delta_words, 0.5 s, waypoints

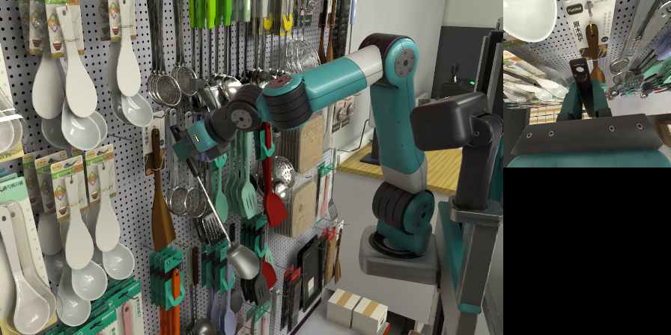R -135 307 895, -69 57 45, 54 0 84, 20. Camera 1717, 0 36 93, 100 0 0

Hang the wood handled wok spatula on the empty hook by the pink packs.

R left 54 up 4 near 42 tipnear 1 tipright 2 close 20
